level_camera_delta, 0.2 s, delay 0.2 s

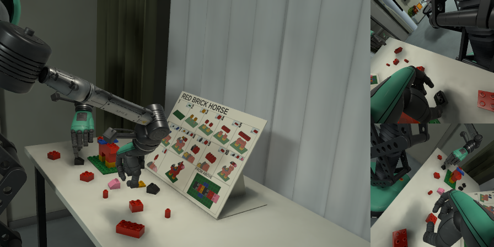R -121 433 932, -1 100 1, -54 -1 84, 11, tips 18 29 106, 17 66 107, 6 44 74, -10 40 66, -22 39 59. L -346 489 1307, -1 100 0, -14 0 99, 27, tips 15 -18 124, 16 -76 125, 6 -44 75, -10 -40 66, -21 -39 60. Camera 537, 2 27 96, 100 -6 0

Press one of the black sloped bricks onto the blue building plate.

R500500499500500500499t500500500i501499500m500500500r500500500l500500500 L500502501500500500501t500500500m500500500r500500501l500500501
